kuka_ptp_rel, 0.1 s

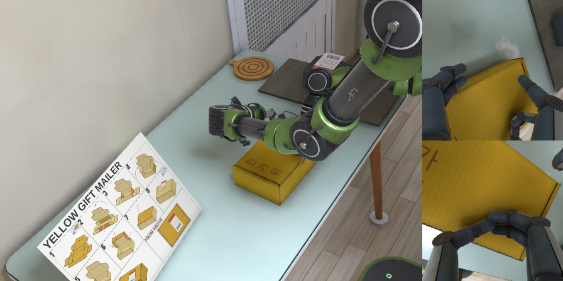R joints -21 -5 94 30 -78 69, 456 -46 87, 39 -3 -92, 47 -85 23, 0, tips 0 -5 129, 12 4 131, -12 4 131. L joints -10 22 53 66 -86 50, 576 -37 116, 17 -50 -85, -51 -78 36, 84, tips 0 51 146, 12 -50 147, -12 -50 147. Torso joints 735. Base. Camera -109 933 1114, 51 -56 -65, -81 -57 -14

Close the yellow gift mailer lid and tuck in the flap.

R: PTP_REL {A1 0.10, A2 0.03, A3 -0.48, A4 0.07, A5 0.33, A6 -0.31}
L: GRIP(84.4)
